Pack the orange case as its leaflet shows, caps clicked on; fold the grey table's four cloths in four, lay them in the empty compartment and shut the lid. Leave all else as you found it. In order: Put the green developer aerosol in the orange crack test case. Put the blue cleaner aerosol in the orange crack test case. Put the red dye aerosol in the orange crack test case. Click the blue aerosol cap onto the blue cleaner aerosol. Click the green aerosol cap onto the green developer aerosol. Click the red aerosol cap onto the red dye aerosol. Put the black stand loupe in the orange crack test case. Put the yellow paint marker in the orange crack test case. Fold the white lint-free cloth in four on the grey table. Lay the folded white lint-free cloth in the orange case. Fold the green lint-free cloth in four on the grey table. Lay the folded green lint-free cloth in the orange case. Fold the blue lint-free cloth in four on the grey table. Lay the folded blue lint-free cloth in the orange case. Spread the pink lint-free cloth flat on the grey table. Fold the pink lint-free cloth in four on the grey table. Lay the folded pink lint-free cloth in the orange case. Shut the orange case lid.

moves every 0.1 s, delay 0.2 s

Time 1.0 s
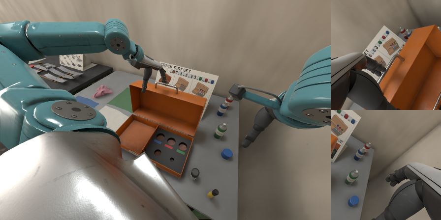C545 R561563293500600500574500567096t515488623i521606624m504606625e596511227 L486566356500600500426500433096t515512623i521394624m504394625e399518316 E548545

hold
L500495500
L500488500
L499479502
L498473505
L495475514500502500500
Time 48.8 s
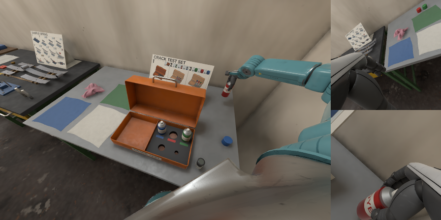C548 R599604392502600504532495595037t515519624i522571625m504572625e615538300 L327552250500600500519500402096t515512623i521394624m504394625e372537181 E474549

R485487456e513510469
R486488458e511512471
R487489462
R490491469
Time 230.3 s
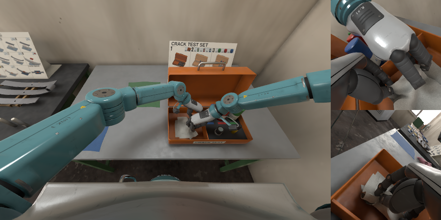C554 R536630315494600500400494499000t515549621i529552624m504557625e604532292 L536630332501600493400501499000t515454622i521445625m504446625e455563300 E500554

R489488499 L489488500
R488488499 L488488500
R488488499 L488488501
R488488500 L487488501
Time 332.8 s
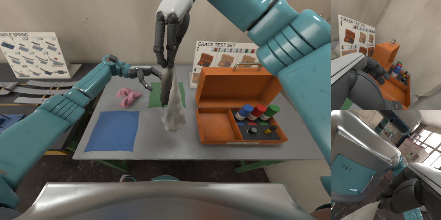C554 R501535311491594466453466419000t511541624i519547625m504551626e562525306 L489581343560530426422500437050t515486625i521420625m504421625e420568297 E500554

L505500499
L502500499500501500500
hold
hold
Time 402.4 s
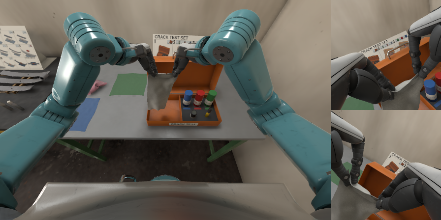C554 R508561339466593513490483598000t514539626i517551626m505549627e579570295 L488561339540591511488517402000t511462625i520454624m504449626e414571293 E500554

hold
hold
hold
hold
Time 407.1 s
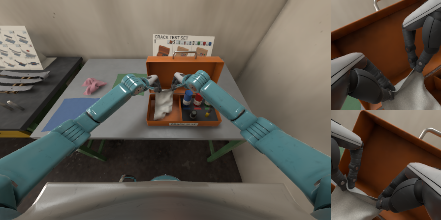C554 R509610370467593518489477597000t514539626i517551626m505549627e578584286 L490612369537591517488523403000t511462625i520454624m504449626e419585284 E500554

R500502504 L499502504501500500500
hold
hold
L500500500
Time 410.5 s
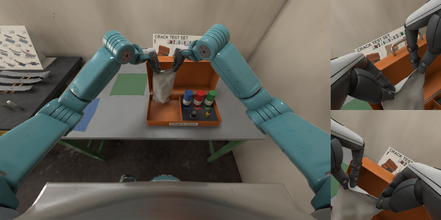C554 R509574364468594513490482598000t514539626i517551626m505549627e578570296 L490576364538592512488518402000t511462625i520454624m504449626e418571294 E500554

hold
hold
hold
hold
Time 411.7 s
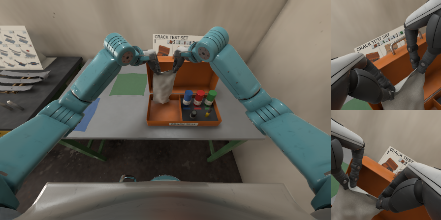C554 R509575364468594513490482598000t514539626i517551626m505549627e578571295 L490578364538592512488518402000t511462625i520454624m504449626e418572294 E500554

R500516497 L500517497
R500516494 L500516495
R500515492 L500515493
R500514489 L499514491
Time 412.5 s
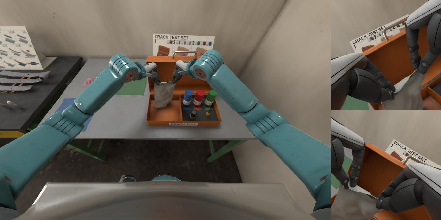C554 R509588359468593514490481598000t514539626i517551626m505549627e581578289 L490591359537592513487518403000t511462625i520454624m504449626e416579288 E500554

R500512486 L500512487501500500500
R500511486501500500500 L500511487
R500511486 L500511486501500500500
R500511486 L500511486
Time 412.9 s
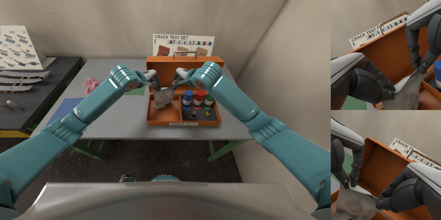C554 R509593353467593516490480598000t514539626i517551626m505549627e584582285 L490596354537592514488520403000t511462625i520454624m504449626e414583284 E500554

R500511486 L500511486
R500511486501500500500 L499510486
R500510485 L499510486501500500500
R500510485 L500510486
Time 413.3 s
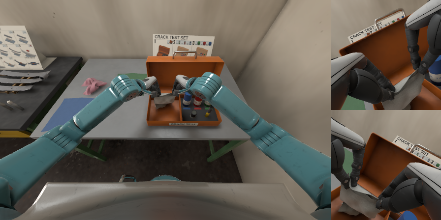C554 R509597347467593516490479597000t514539626i517551626m505549627e586586281 L490600348537592515488521403000t511462625i520454624m504449626e412587279 E500554

R500509485 L500509486e494504491
R500510485501500499500 L500509486
R500510485 L500510485501500500500
R500510485 L500510485
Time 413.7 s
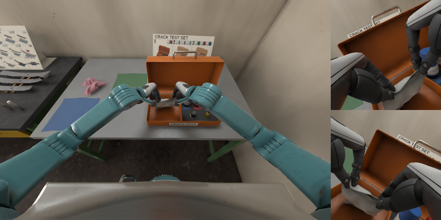C554 R509602341467593517490478597000t514539626i517551626m505549627e588589276 L490604342537591516488522403000t511462625i520454624m504449626e410590275 E500554

R500510485 L500510485
R500510485501500500500 L500510486
R500509486 L500509486501500500500
R500509486 L500509486
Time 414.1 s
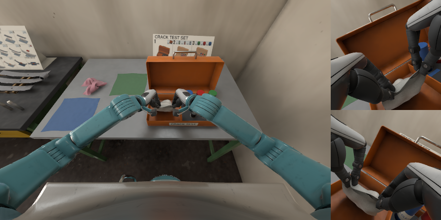C554 R509606334468593518490477597000t514539626i517551626m505549627e589592271 L490608336537591517488523403000t511462625i520454624m504449626e408592270 E500554

R500508487 L500508487
R500507490 L500507490
R500505493e504501495 L500505493
R500502496e504499498
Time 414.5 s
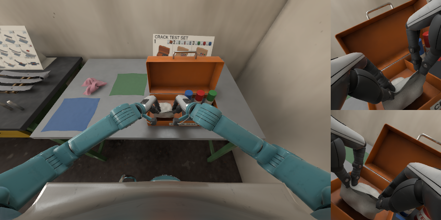C554 R509609329468593519490477597000t514539626i517551626m505549627e590594267 L490612330537591518488524404000t511462625i520454624m504449626e407595265 E500554

Re502499500 L500501499
R500500500500500500500
hold
hold
hold
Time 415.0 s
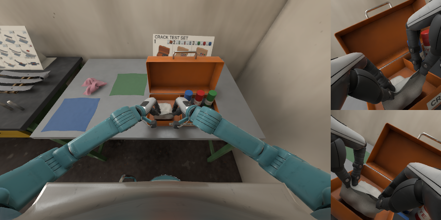C554 R509610327468593519490476597000t514539626i517551626m505549627e591594265 L490613329537591517488523404000t511462625i520454624m504449626e406595263 E500554

R500502502 L499501502
R500503505499500500500 L499502504499500500500
R499504509498500500500 L499504507498500500500
R499504511497500500500 L499505509497500500500
R499505513497500500500 L499506511497500500500
R499505513497500500500 L499506511497500500500
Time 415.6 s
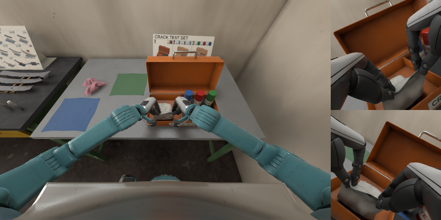C554 R509612329468593518490478597000t514539626i517551626m505549627e591594266 L490614330538591516488522403000t511462625i520454624m504449626e407595264 E500554

R499505514497500500500 L499506511497500500500
R500506514497500500500 L498506511497500500500
R499507513497500500500 L498507512497500500500
R499507513497500500500 L499507511496500500500
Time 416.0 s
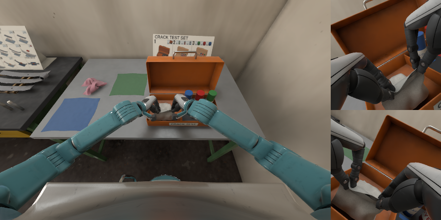C554 R508614335468594514490482598000t514539626i517551626m505549627e589593270 L489617335538592512488517402000t511462625i520454624m504449626e408594267 E500554

R499507513496500500500 L499507511496500500500
R499508513495500500500 L499507511496500501500
R499507513495500500500 L498507511495500501500e502494511
R499508512496500500500 L498507511495500500500
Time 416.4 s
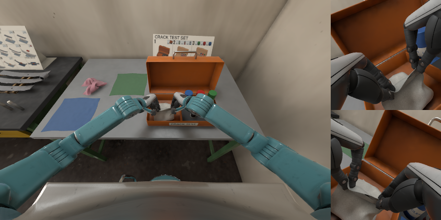C554 R508617340468594509490488599000t514539626i517551626m505549627e586592273 L489620339538592507488512402000t511462625i520454624m504449626e409593270 E500554

R499508512496500500500 L498508511495500500500
R499509512495500500500 L499508511495500500500
R499508513495500500500 L499507511496500500500
R500508513496500500500e495494510 L499507511496500500500
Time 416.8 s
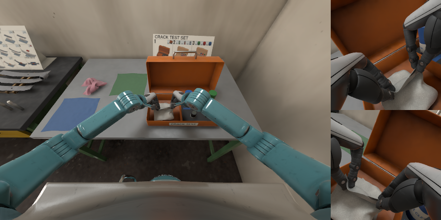C554 R508620345468595502490494599000t514539626i517551626m505549627e583591276 L488623344537593500487505401000t511462625i520454624m504449626e410591274 E500554

R500508512496500500500 L499507511496500500500
R499509512496500500500 L499507511496500500500
R499509512496500500500 L499508510496500500500
R499509511496500500500 L499508510497500500500
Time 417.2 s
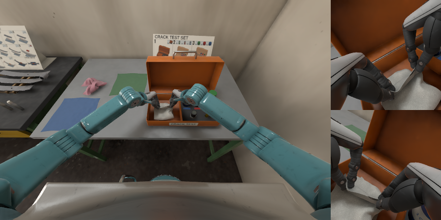C554 R507624350468595496490501599000t514539626i517551626m505549627e581589280 L488626348537593494487499401000t511462625i520454624m504449626e413589277 E500554

R500509511497500500500 L499508510497500500500
R500509511497500500500 L499508510497500500500
R499510512497500500500 L499508510497499500500
R499510512497500500500 L499508510497499500500
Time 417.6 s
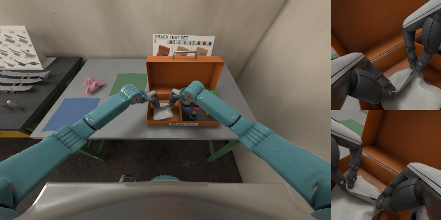C554 R507628355468594490489507599000t514539626i517551626m505549627e577587283 L487629352537592489487493401000t511462625i520454624m504449626e416588280 E500554

R500509511497500500500 L499508510497500500500
R500508509 L499507509498500500500
R500507507498501500500 L499506507498500500500
R500505506 L499504505
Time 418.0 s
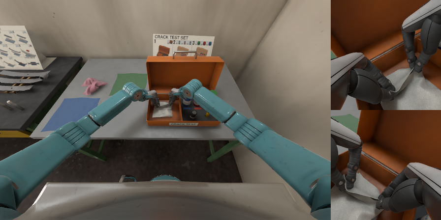C554 R506632360468593485489512599000t514539626i517551626m505549627e572585287 L487633357537591485488489401000t511462625i520454624m504449626e419587283 E500554

L500502503499500501500
hold
L500501501500500500500
hold
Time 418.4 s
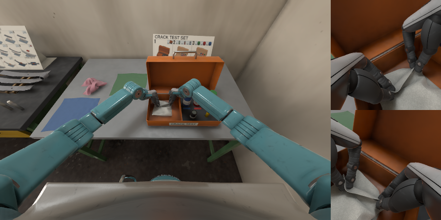C554 R506634362467593484490513599000t514538626i517551626m505549627e570584288 L487634359537591483488486402000t511461625i520454624m504449626e422586285 E500554

hold
R500501501t503522491i503486494m500493495 L499499500t506479492i500509496m501507496
R500500500t502510496i503496498m499502498 Lt505491496i501498500m500499498
R499499500499499500500t500496498i502511500m500507497 L500499500t505504499i500486501m500490499
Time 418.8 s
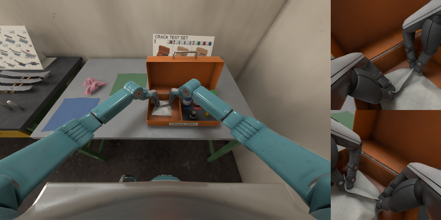C554 R506634362467593485490513599000t515538626i517551626m505549627e570585288 L487634359537591483488486402000t511461625i520454624m504449626e422586285 E500554

R499498500t499490499i499515500m499513500 L500498499t504510499i499482501m500488499
R499498501t499488499i500513499m499514500 L500498499t504513500i499483500m500489499
R499497503t499491500i500506500m499516502 L500499500t501508500i500491500m500495500
R500496504t499497500i500501500m499519503 L500499500i500497500
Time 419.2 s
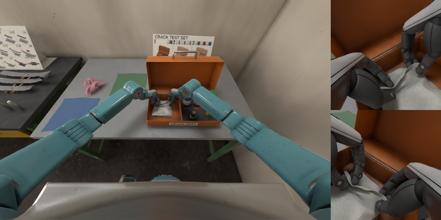C554 R506634361468593484490514599008t516534624i521562626m505552623e570585288 L487633358537591483488487402012t515466624i521440625m504438625e421586285 E500554

R500495505m499519503 L500499501t500500501i500501501
R500493506501500500500t500501500i500499500m499519503 L500497502501500500500
R500489507503500500500m499517502 L500494502502499500500i500501500
R501486508505501500500m500515502 L500491502504498500500
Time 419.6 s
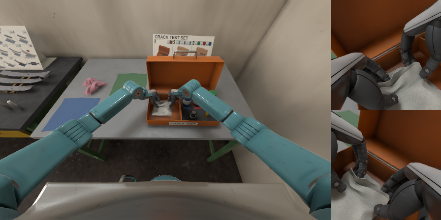C554 R506634360468593483490514599020t515528624i521565625m504561624e570585287 L487633358537591483488487402021t515472624i521435625m504435625e421586285 E500554

R501483508506501501500m500513502 L500489502505498499500
R502482508506501501500 L500488503505498499500
R501486505505501500500m500504501 L500487503505498500500
R500485504505502500500m500501501 L500486503504498500500
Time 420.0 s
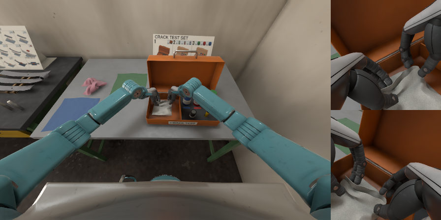C554 R506628362467594490492507599024t515529624i521564625m504572626e572585287 L487628359538592490490493401020t515471625i521436625m504435625e419586284 E500554

R500485503505502500500m500498501 L500486502504498500500
R500485501504501500500m500492500 L500485501504498500500e495497500
R500485499503501500500m500491499 L501486499504498500500e494497500
R500485496503501500500 L500486496e494498499
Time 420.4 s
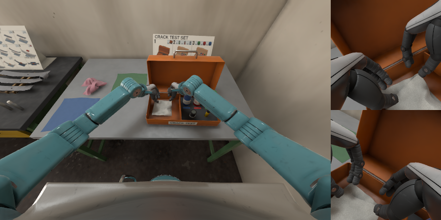C554 R506622363467594498495500600025t515529624i521564625m504573627e573585287 L487623360538592497493499400020t515471625i521436625m504435625e418586283 E500554

R500487493 L500487494501500500500
R499488492m500498499 L500487493501500499500
R500488492500500500500e507497500 L500487492
R500488492501500500500 L500488491501500500500
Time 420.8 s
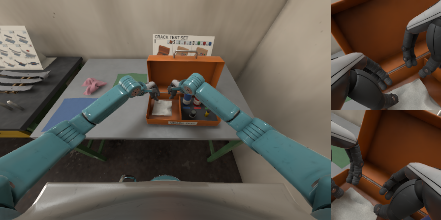C554 R506616362466594502496497600021t515529624i521564625m504565626e575585286 L487617359538592500494503400020t515471625i521436625m504435625e415585283 E500554

R500487492 L500488492
R500488492 L500489492
R500489493 L500489493500499500500
R500492494501501500500 L500491494
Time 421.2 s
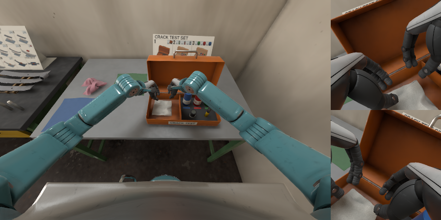C554 R506611358466594503496496600020t515529624i521564625m504564625e577584286 L487612355539592502495504400020t515471625i521436625m504435625e413585282 E500554

R500494496 L500493496501500500500
R500497498500500500500
hold
hold
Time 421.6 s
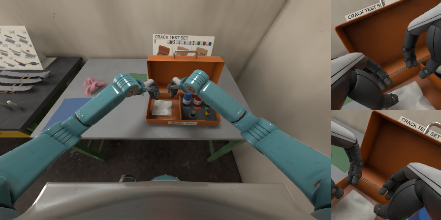C554 R506608356466594504497495600020t515529624i521564625m504564625e578584286 L487608353539592503495505400020t515471625i521436625m504435625e412585282 E500554

hold
B500501500
B500506500
B501517500
B502529500
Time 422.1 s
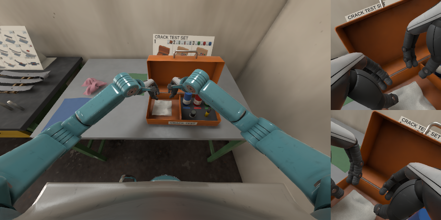C554 R506608356466594503496495600020t515529624i521564625m504564625e578584286 L487608353539592503495505400020t515471625i521436625m504435625e412585282 E500554

B502540499
B502549499
B503556499
B503561500
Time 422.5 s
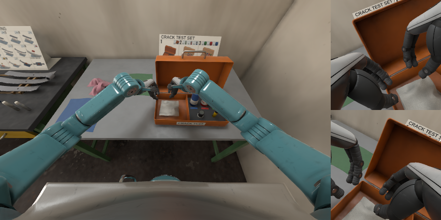C554 R506608356466594503496495600020t515529624i521564625m504564625e581584286 L487608353539592503495505400020t515471625i521436625m504435625e415585281 E500554

B503563500
B503563499
B503561499
B503556499
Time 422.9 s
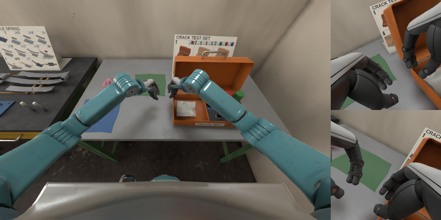C554 R506608356466594503496495600020t515529624i521564625m504564625e582584286 L487608353539592503495505400020t515471625i521436625m504435625e416585281 E500554

B503549500
B502540500
B501530500
B501519500
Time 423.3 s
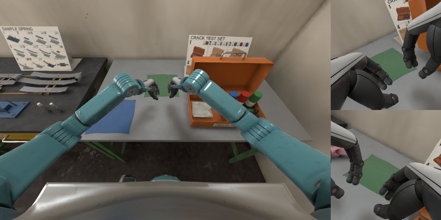C554 R506608356467594503496495600020t515529624i521564625m504564625e581584286 L487608353539592503495505400020t515471625i521436625m504435625e415585281 E500554

hold
L502500500
hold
hold
